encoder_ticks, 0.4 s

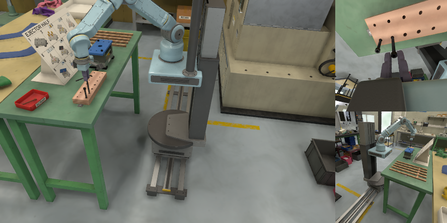R joints -43 46 11 78 -29 67 42, 455 461 943, 0 -1 -100, -7 -100 1, 13. Torso joints 514. Base. Camera 17 1475 1597, 2 -78 -63, -100 -7 4
1558,2572,2179,2936,1722,2811,2530,13,514,0,0,2048

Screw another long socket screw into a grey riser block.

1574,2504,2197,2887,1683,2955,2467,7,514,0,0,2048
